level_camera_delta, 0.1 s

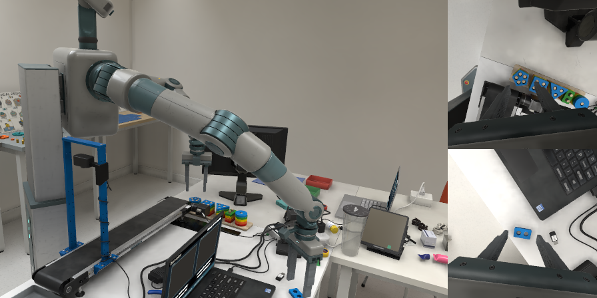R 267 688 982, 0 100 0, -38 0 92, 78. L -91 614 1544, 1 100 0, 100 -1 2, 65. Base. Camera 732, 1 26 96, 100 -5 0

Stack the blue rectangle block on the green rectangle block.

R500525499500503500500 L500500500 B500500500
